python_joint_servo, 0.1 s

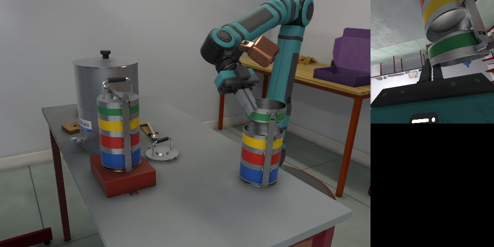R joints -10 -17 122 52 65 -89, 498 242 220, 14 75 -64, -98 18 0, 6. Camera 1166 758 481, -61 -72 -34, -77 64 2
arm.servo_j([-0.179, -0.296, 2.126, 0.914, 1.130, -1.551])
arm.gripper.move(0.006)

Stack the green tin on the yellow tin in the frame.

arm.servo_j([-0.179, -0.286, 2.168, 0.933, 1.100, -1.594])
arm.gripper.move(0.000)
